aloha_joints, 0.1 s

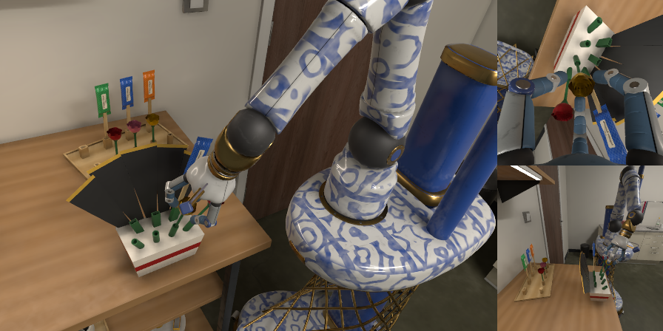R joints -5 8 -3 133 -43 34 122, 432 -82 190, 22 -38 -90, 5 -92 40, 41, tips 0 -29 146, 26 14 146, -24 14 146. Torso joints 576. Base. Camera 663 442 762, -44 -65 -62, -87 47 12
[-0.093, 0.146, -0.055, 2.315, -0.744, 0.591, 2.121, 0.29, 0.000, -0.029, 0.146, 0.026, 0.014, 0.146, -0.024, 0.014, 0.146, 0.576, 0.000, 0.000, 0.000]

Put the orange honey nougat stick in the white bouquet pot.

[-0.092, 0.147, -0.055, 2.314, -0.744, 0.591, 2.120, 0.34, 0.000, -0.032, 0.146, 0.028, 0.016, 0.146, -0.028, 0.016, 0.146, 0.576, 0.000, 0.000, 0.000]
